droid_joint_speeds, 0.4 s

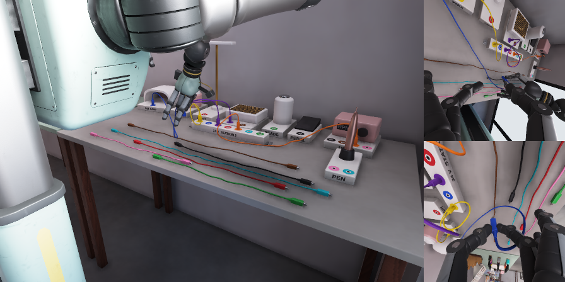R joints 101 22 -105 115 -53 -6 -3, 468 59 912, 16 39 -91, -98 -5 -19, 4, tips 0 -12 143, 23 78 145, 0 10 146, -23 81 144. L joints 117 79 -105 122 -60 23 -113, 488 250 1040, 25 -57 -79, 16 -78 61, 40, tips 0 29 145, 23 -103 129, 0 -28 147, -23 -102 129. Torso joints 690. Base. Camera -255 -529 1180, 77 50 -39, 54 -84 -1

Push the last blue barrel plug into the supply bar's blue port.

[-0.20, -0.11, -0.01, -0.51, -0.04, 0.20, 0.53, 1.00, 0.000, 0.000, 0.000, 0.000, 0.000, 0.000, 0.000, 0.000, 0.000, 0.000, 0.000, 0.000, 0.04, 0.11, -0.02, 0.15, -0.13, -0.28, -0.41, 0.69, 0.000, 0.000, 0.000, 0.000, 0.000, 0.000, 0.000, 0.000, 0.000, 0.000, 0.000, 0.000, -0.002, 0.000, 0.000, 0.000]
